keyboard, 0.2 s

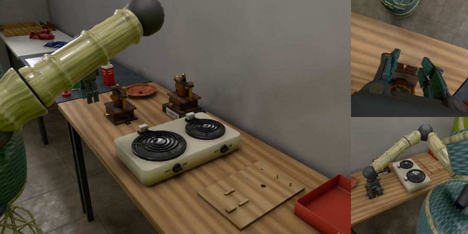R -386 525 1281, 0 100 2, -55 -1 83, 55. Base. Camera 667, 0 44 90, 100 1 0

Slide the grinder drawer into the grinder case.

> a6 r32 s4
